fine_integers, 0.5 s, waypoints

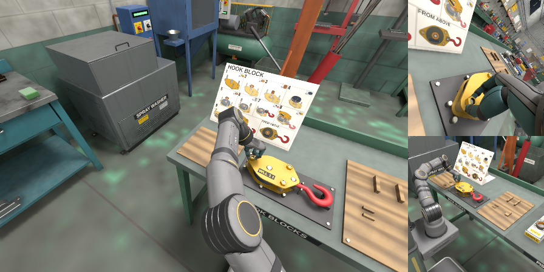R 470 269 65, 0 0 -100, 42 -91 0, 7, tips 13 26 104, 14 53 105, 6 38 52. Base. Camera 9 203 589, 61 38 -70, 53 -85 0
46951,26861,6459,-30676,-6751,7,654,1253,2620,10397,1354,5272,10547,579,3796,5230,0,0,0

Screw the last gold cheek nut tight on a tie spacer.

46978,26967,6942,-29707,-9996,39,1091,1264,2364,10415,1415,5511,10601,579,3798,5221,10,-4,-1
